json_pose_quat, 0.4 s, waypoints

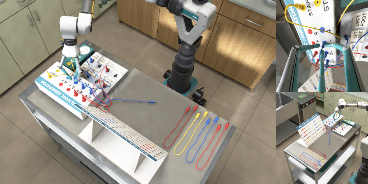R 739 -245 141, 28 14 -95, -81 56 -15, 19, tips 0 -15 199, 15 8 198, -14 7 199. Base. Camera 1078 501 1157, -41 -36 -84, -67 74 1
{"arm": {"position": [0.739, -0.245, 0.141], "rotation": [0.158, -0.468, 0.869, -0.002], "gripper": 0.019, "thumb": [0.000, -0.015, 0.199], "index": [0.015, 0.008, 0.198], "middle": [-0.014, 0.007, 0.199]}, "base": [0.000, 0.000, 0.000]}

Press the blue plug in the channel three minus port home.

{"arm": {"position": [0.737, -0.243, 0.143], "rotation": [0.069, -0.473, 0.879, 0.001], "gripper": 0.021, "thumb": [0.000, -0.017, 0.200], "index": [0.014, 0.008, 0.199], "middle": [-0.014, 0.009, 0.199]}}
